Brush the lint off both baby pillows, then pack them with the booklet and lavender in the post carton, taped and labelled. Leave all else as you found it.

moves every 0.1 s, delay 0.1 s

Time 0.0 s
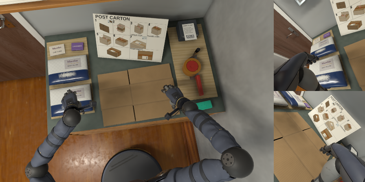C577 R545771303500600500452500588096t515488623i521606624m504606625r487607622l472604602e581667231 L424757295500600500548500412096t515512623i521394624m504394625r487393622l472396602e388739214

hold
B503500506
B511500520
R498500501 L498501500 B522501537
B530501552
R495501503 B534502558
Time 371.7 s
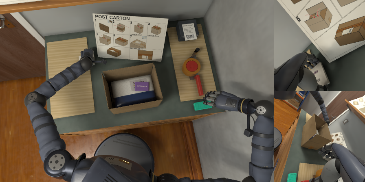C577 R593731288496599515405492530078t515501625i521593625m504593625r487594622l472595607e614706202 L427801374491600501510502401065t515494625i521413625m504413625r487413622l473416609e380733291

L501461486499501499500
L501459479e483480492
L501457474498500499500
L501457472498500498500
L502456472498500498500
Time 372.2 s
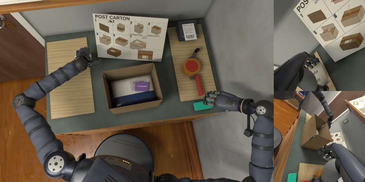C577 R593730288496599515405492530078t515501625i521593625m504593625r487594622l472595607e614706202 L428779363493600500509500400065t515494625i521413625m504413625r487413622l473416609e372724288

L502456472
L502456472498500499500
L502456472498500498500e490483492
L502457472498500498500e492482492
L505459473498500499500
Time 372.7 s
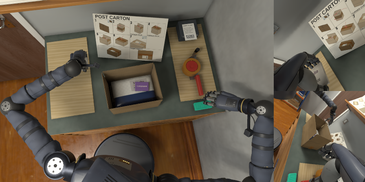C577 R593730288496599515405492530078t515501625i521593625m504593625r487594622l472595607e614706202 L429755348496600498509498400065t515494625i521413625m504413625r487413622l473416609e365716282

L510463474498500499500
L518470476498500499500
L527477479
L536485481498500499500
L543491483e529488522
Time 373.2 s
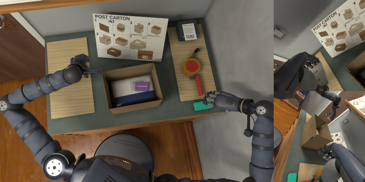C577 R592730288496599515405492530078t515501625i521593625m504593625r487594622l472595607e614705202 L439739335498600496509496401065t515494625i521413625m504413625r487413622l473416609e367709283

L548496484
L549497485
L550497485499500499500
L549498485e541485518
L549499485499501499500e540478513
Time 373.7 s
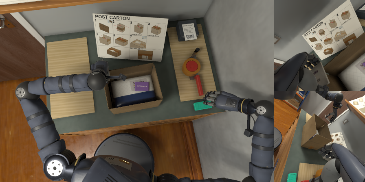C577 R593730288496599516405492530078t515501625i521593625m504593625r487594622l472595607e614706202 L465736326499600494509494401065t515494625i521413625m504413625r487413622l473416609e386704296

L547500486e541479510
L539510488499500499500e534486507
L529523492e526498506
L518536496500500499500
L510542499
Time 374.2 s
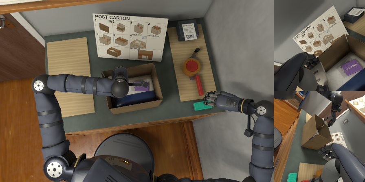C577 R593730288496599516405492530078t515501625i521593625m504593625r487594622l472595607e614706202 L486743320500600493509493401065t515494625i521413625m504413625r487413622l473416609e406696301

L504529500
hold
hold
hold
hold
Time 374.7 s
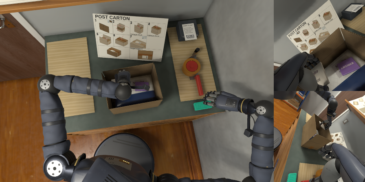C577 R593730288496599516405492530078t515501625i521593625m504593625r487594622l472595607e614706202 L488753320501600493509493401065t515494625i521413625m504413625r487413622l473416609e409702303

hold
L499500500
L498500499
hold
hold
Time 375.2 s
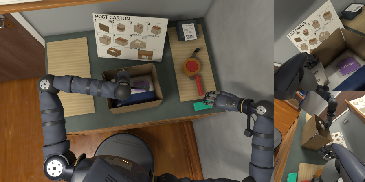C577 R593730288496599515405492530078t515501625i521593625m504593625r487594622l472595607e614706202 L488753320501600493509493401065t515494625i521413625m504413625r487413622l473416609e408703303

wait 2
L500518500
L500536500
L500543500e503520502
Re500499500 L500541500
L500535499
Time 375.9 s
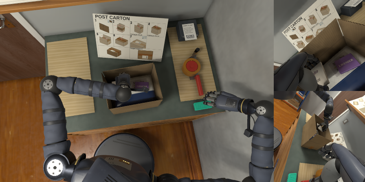C577 R593731288496599516405492530078t515501625i521593625m504593625r487594622l472595607e614707202 L488766320500600492509492401065t515494625i521413625m504413625r487413622l473416609e409709304

L500528499
L499522499
L500515500t499491500i500505500m500503499r501501500
L500508500t500497500i500502500m500501500
Lt500501500i500499500m500499500r500499500l500499500
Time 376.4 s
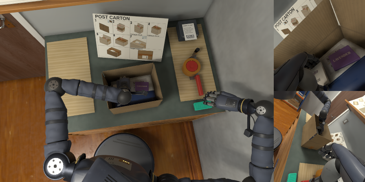C577 R593730288496599515405492530078t515501625i521593625m504593625r487594622l472595607e614706202 L488780320501600493509493401066t515494625i521413625m504413625r487413622l473416609e410716304

Lt500502500i500498500m500498500r499498500l500497500
Lt500503500i500496500m500496500r499496500
Lt500504500i500495500m500495500r500495500l500496500
Lt500506500i500492500m500491500r500492500l500492498
Li500495500m500492500l500493498
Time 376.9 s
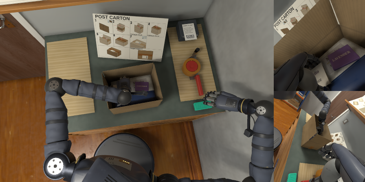C577 R593730288496599516405492530078t515501625i521593625m504593625r487594622l472595607e614706202 L488781319501600493509493401073t515498624i521409625m504409625r487409622l473413609e410717304

Lm500493500r500496500l500493497
Lm500499500
Lm500502500r501500500
hold
hold
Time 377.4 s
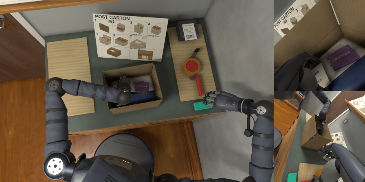C577 R593730288496599515405492530078t515501625i521593625m504593625r487594622l472595607e614706202 L487781319501600493509493401084t514502624i521404626m504403625r488403622l473405607e410717304

L500500500
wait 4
L500478500
L500456501
L500447501
L500448500e499470497
L500448500
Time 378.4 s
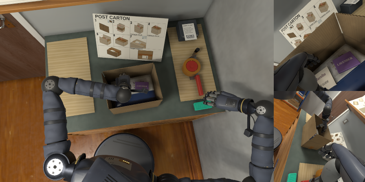C577 R593730288496599515405492530078t515501625i521593625m504593625r487594622l472595607e614706202 L488766320501600493509493401083t514502624i521404626m504403625r488403622l473405607e409710304

L500449501t501496500i500504500m500504500r500504500l499505502
L503454501501503500500t501488500i500512500m500512500r500512500l499513502
L506461502502507499500m500512500r500512500l500513502
L511473504504514498500t500489500i500511500m500512500r500512500l500511500
L516485506506521497500t500490500i500511500m500512500r500512500l500510499e493496498
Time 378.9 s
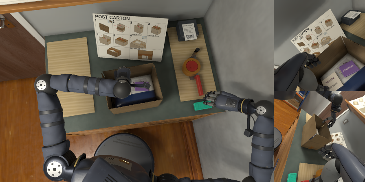C577 R593730288496599516405492530078t515501625i521593625m504593625r487594622l472595607e614706202 L489740320501600494504494400064t515493625i521414626m504413625r488413622l473418610e408697302

L519493506507526496500t500490500i500512500m500512500r500512500l500510500
L520496506508528496500t500490500i500512500m500512500r500512500l500511500
L521498507508528495500t500490500i500513500m500512500r500512500l500512500
L521497507508528495500t500490500i500513500m500512500r500512500l500511500
L521498507508528495500t500489500i500512500m500512500r500511500l500505500e491511500
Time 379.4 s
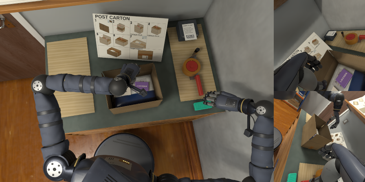C577 R593730288496599516405492530078t515501625i521593625m504593625r487594622l472595607e614706202 L499735324507600506458508410032t515479625i521431626m504431626r488431622l472434609e405699302

L521498507508529495500t500489500i500507500m500506500r500506500l500503500
L521498507508529495500t500498499i500503499m500501499r500504500
L519497508508526495500t500494498i500504498m500503499
L512499505505516497500t500499500i500501500m500501500
Lt500495499i500502500m500502500
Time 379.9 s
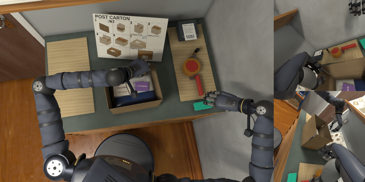C577 R593730288496599516405492530078t515501625i521593625m504593625r487594622l472595607e614706202 L511733328520597513420524445010t515467624i521444625m504441625r488442622l472440609e402705302

L501500499500501499500t500492498i499503499m500501499
Lt500498500i500499500m500501500
L499500500i500499500
Lt500499500i500501500m500501500 B500500501
Lt500502501i500499501m500499500 B498500508
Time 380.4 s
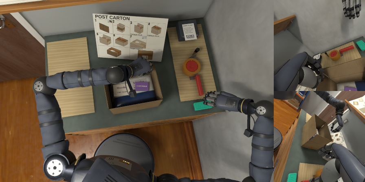C577 R593730288496599516405492530078t515501625i521593625m504593625r487594622l472595607e614706202 L512733329522597514418526450003t515462623i521445625m504444625r488442622l472441609e402706302

Lt500501501m500499500 B494500520
B490500533
R497499500 L497499499i500499500 B487499545
R497499500 B485499555
B483499563
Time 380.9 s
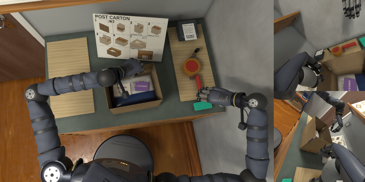C577 R583731295495599515403491521078t515501625i521593625m504593625r487594622l472595607e612706211 L499733328521597516423526442005t515463624i521444626m504443625r488442622l472441609e392706292

L499500500 B480499568
R500499500 B478499573
B478498576
R499499499 B478498578
B479498575
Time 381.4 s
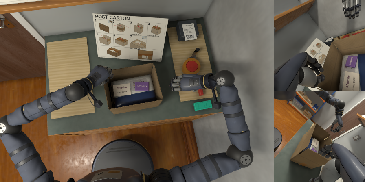C577 R551730309491599513400492495078t515501625i521593625m504593625r487594622l472595607e602706236 L462733319516597520440526424005t515463625i521443626m504443625r488442622l472441609e368706256

B480498570
B481499564
B483499555
R502500499 B486499547
L501500501 B490499537
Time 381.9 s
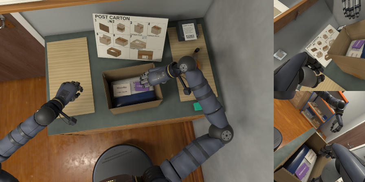C577 R518730314488599510405492470078t515501625i521593625m504593625r487594622l472595607e585706257 L429733301511596524462526411005t515463625i521443626m504443625r488442622l472441609e354706216

B493499525
B496500513
R502500500 L502500501
R502500500
hold
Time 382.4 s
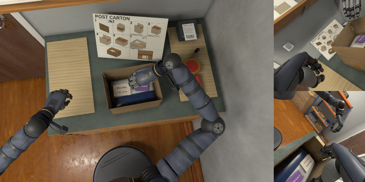C577 R507730314487599509408492462078t515501625i521593625m504593625r487594622l472595607e579706262 L419733294509596525469526409005t515463625i521443626m504443625r488442622l472441609e352706203

hold
hold
hold
hold
hold
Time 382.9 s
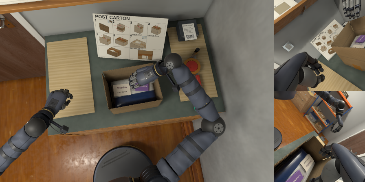C577 R507730314487599509408492462078t515501625i521593625m504593625r487594622l472595607e579706262 L420733294508597525469526409005t515463625i521443626m504443625r488442622l472441609e352706203

hold
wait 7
R509508512499506498500t500498500i500502500m500502500r500502500l500501499 L513509500502509499500
R517517524498511496500t500490499i500506501m500510500r500509500l500507496 L527519501504517497500
R521521529498513496500t500488498i500512499m500513500r500513500l500510495 L532523503504520496500
R520521529498514496500 L532522504505520496500
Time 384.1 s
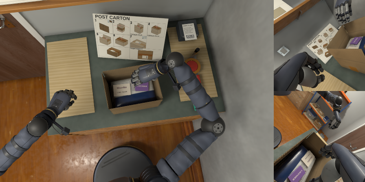C577 R511734319491599509405494470084t515497624i521596625m504596626r487597622l472596606e579707263 L426737294513596526458529414005t515463625i521443626m504443625r488442622l472441609e353710204

R517523524498512496500t500495499 L532522502505520496500
R513525519499510496500 L531522501505520496500
R505530512500506497500 L531522502505520497500
R497533504 L532522503504519497500
R490522499500501500500 L537519505503512498500e522518518
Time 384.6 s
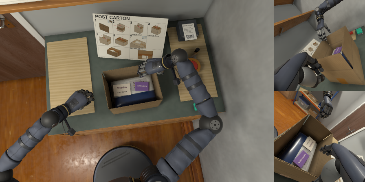C577 R519748331499600507401500489096t515487623i521606624m504606625r487607622l472605602e578709264 L444749296530592526432539438005t515463625i521443626m504443625r488442622l472441609e359724211

R486507497 L541516507501504500500e524504521
R483500496e497496503 L535510505499501502500e521495519
R483499496 L525506504498500503500
R482500496 L521506504498500503500
R482503496t501502501 L521510504497500504500m500499501
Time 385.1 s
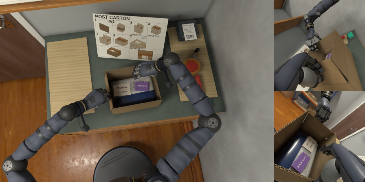C577 R512754330499600507400500490096t515486622i521606624m504606625r487607622l472605602e576709266 L462756299532592523425539446003t515463625i521445625m504444625r488442622l472441609e371727221

R484505497 L521515504497500505500i501496501
R486505497t501505502 L520520503497500505500i501494502
R487506497t501507502 L516522502497500505500i501493502
R488507498t501508503 L511522502497500505500i501493502
R488508498t501509503 L507521501496500504500i501493502
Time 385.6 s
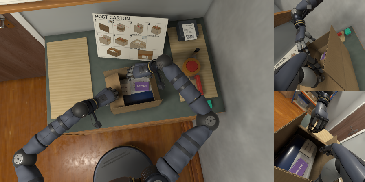C577 R504756328499600507400500490096t515483621i521606624m504606625r487607622l472605602e574709267 L472763301525595518423531445004t515463625i521446624m504443625r488442622l472441609e381726228

R487510498t501510503 L504520500497499504500
R486514497t501510503 L502517500498499503500i500497501
R486517498t501510503 L500515501498500503500i499502500
R487520498t501510503 L499511501i499503499
R489522499t501510503 Lt501502501i500503499
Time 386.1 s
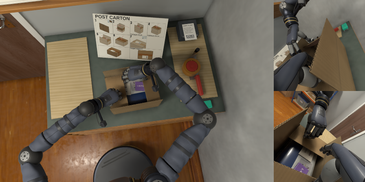C577 R498762327500600507400500490096t515485622i521606624m504606625r487607622l472605602e572710270 L474771301518597514421523443005t514462624i521440626m504443625r488442622l472441609e385728230

R491523499t500510503e496501503
R494521499t500510503e497503503 L499500500t501507501i500497500m500496500r500496500l500496500
R497514500t500508502e499504501 L497481499t501518500i500488500m500488500r500489500l501491500
L494460499t501521500i500488500m500488500r500489500l500492500
Rt500506501 L494452498500496499500t500515500r500491500l500491500e490471498
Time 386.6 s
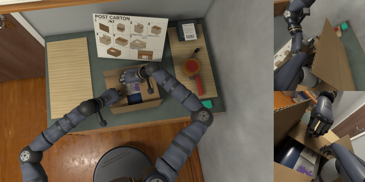C577 R494771326500600507400500490096t515490624i521606624m504606625r487607622l472605602e570712271 L474768301518598513421522443012t515466624i521439625m504439625r488438622l473437609e385726230

L496457496498492498500t499502500e492469499
Rt500505501 L498469493497486497500t499497500m500499500
L500479491496481497500
L502487489495477496500t500498500
L504490488495474495500
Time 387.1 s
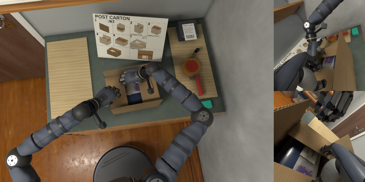C577 R494771326499600507400500490096t515490623i521606624m504607625r487607622l472605602e570712271 L472749298519597513435523428032t515477624i521430625m504430626r488429622l473428609e381711228

Rt500504500 L504492487495473495500
Rt500502500 L504491488496473495500
L504490488496473495500
L504491488495474495500e515487505
L504494488495475495500
